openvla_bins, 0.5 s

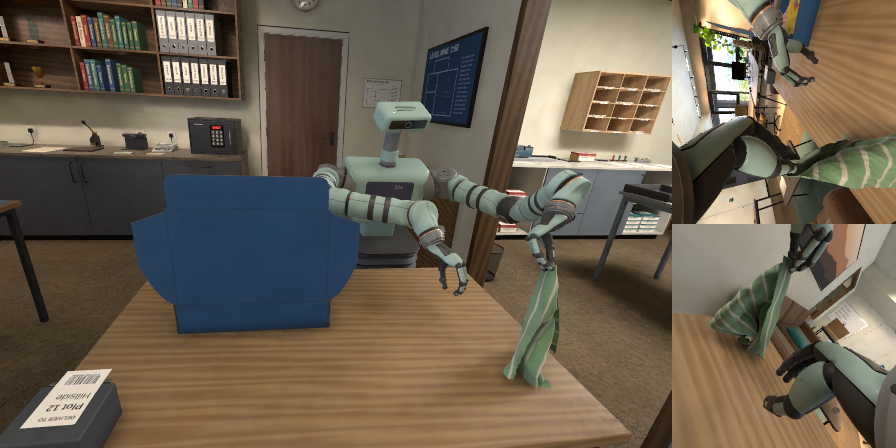R 291 160 807, 5 98 18, 49 13 -86, 30, tips 12 18 104, 18 61 106, 3 61 105. L 469 93 713, 8 97 -25, 98 -3 22, 0, tips 11 -34 105, 18 -42 105, 4 -39 106. Base. Camera 566, 5 -94 -35

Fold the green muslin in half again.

128 127 128 128 128 128 95 128 128 128 128 128 128 128 128 128 129 110 120 130 128 128 0 128 128 128 128 128 128 128 128 128 128 128 128
